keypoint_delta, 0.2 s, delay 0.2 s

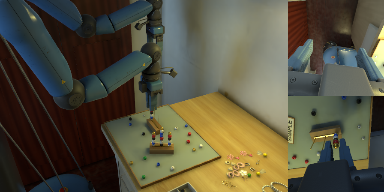R 13 596 918, 0 100 0, -43 0 90, 17. L 37 498 1265, 0 100 0, 37 0 -93, 94. Base. Camera 695, -1 51 86, 100 3 0

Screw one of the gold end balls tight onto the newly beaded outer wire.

R500500500497500507504500493
